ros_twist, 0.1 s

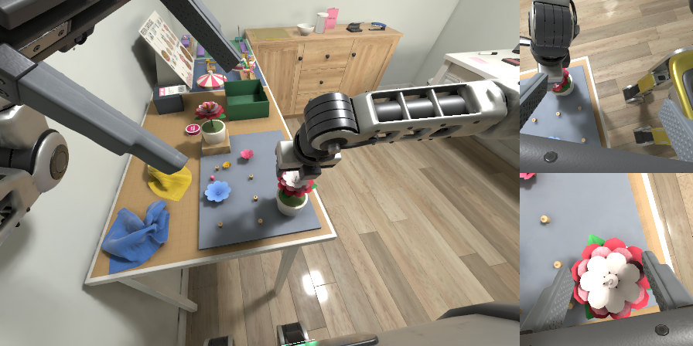R 407 -141 149, 40 -1 -92, -4 -100 0, 68. L 268 12 419, -13 -63 -76, -91 38 -17, 110. Base. Camera 117 -12 496, 65 -10 -76, -15 -99 0

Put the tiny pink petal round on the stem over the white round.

right_twist: {linear: {x: 0.157, y: 0.070, z: -0.016}, angular: {x: 0.08, y: -0.11, z: 0.44}}
right_gripper: {position: 0.068}
left_twist: {linear: {x: 0.000, y: 0.000, z: 0.000}, angular: {x: 0.00, y: 0.00, z: 0.00}}
left_gripper: {position: 0.110}
cmd_vel: {linear: {x: 0.000, y: 0.000}, angular: {z: 0.00}}
